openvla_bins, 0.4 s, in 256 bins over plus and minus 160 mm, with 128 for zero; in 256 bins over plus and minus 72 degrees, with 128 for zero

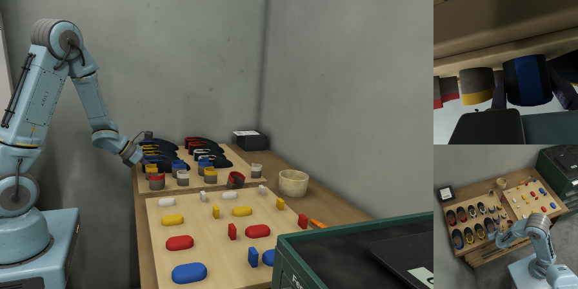R -232 80 1061, 72 58 38, -27 -27 92, 58. Camera 416, 3 -96 -28

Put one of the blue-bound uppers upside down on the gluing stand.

130 92 119 139 137 135 198
